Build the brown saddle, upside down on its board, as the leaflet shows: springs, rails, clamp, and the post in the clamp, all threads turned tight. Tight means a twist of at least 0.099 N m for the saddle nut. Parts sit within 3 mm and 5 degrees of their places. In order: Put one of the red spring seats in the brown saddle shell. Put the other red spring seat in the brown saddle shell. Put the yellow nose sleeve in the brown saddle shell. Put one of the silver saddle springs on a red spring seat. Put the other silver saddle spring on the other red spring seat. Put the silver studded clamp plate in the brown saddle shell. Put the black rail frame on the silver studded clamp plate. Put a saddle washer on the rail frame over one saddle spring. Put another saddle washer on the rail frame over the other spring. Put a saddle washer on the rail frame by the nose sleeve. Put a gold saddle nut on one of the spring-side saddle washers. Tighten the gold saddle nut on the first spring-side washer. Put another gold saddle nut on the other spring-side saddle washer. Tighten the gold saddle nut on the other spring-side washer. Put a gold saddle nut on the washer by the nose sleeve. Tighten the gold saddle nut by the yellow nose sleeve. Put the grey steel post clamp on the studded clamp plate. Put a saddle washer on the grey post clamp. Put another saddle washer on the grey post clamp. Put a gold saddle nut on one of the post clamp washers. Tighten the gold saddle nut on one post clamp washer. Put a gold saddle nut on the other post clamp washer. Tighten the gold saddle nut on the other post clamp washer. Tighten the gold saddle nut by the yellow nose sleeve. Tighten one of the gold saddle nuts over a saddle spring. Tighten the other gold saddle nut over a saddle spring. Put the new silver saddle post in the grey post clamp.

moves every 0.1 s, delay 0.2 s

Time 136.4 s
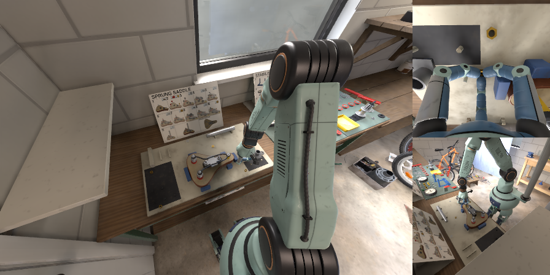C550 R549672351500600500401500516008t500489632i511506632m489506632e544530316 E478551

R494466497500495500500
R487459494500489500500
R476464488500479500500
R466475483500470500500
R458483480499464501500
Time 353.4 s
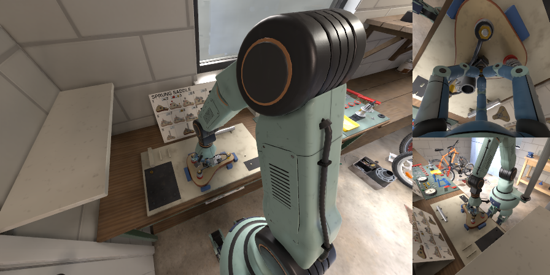C550 R498651338500600500434499575011t500487633i511506634m488508633e524518294 E478551

R500499500500483500500i494497499m505496499
R500500500500497500500m505497500
R500500500500519500500t500500499i498499498m501499499
R500501500500538500500t500503497i494496495m505497496
R500501500500541500500
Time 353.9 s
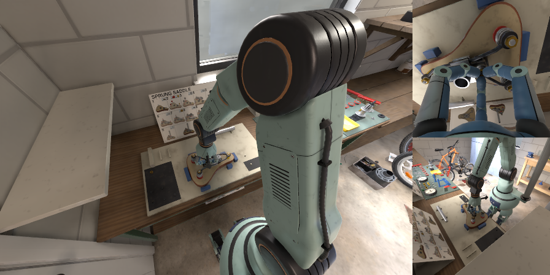C550 R498651338500600500408499540008t500489633i510506634m489506633e524518294 E478551

R500501500500532500500t500503499i495497497m503498498
R500501500500518500500t500501500i499499500m501499500
R501501500500503500500t500499500i501501500m499501500
R501501500500480500500t500496500i503502500m497502500
R500501500500462500500
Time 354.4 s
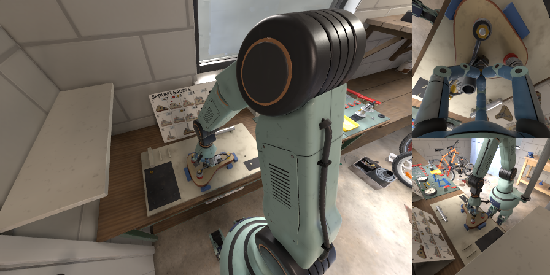C550 R498651338500600501444499583008t500489633i510506633m489506633e524518294 E478551

R500500500500460500500t500498500m498501500
R500500500500468500500t500505500i495497499m504497500
R500500500500482500500
R500500500500497500500t500505500
R500500500500520500500t500502498i496497497m504498497
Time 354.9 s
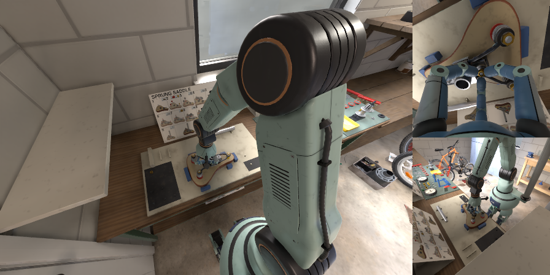C550 R498651338499600501410499543012t500486633i512507633m487507633e524518294 E478551

R500501500500538499500t500503496i495496495m506497495
R500501500500539499500
R500501500500532500500t500503498i495498497m504497497
R500501500500518500500t500501500i498500500m501499500
R501500500500503500500t500499501i501502501m498500501
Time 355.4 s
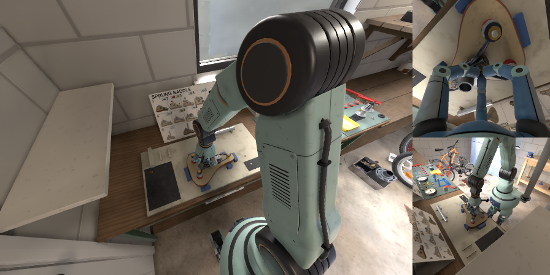C550 R498651338500600501432500573009t500488632i511505633m489507633e524518294 E478551

R500501500500480500500t500496501i503503501m496501501
R500501500500462501500
R500500500500461500500
R500500500500468500500t500506499i494497499m505497499
R500500500500482500500i494497499
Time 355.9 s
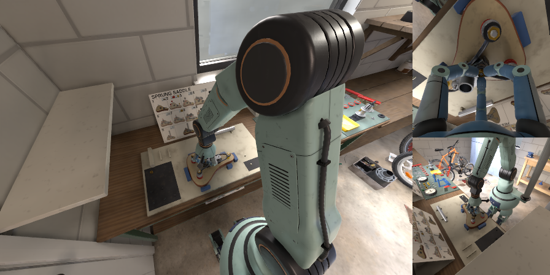C550 R498651338500600501423499564014t500485633i513507634m487508634e524518294 E478551

R500500500500498500500i494497499
R500500500500520500500t500502498i496499497m504497497
R500501500500538500500t500503497i494497495m506496495
R500501500500540500500
R500500500500531500500t500503498i495498496m504497497
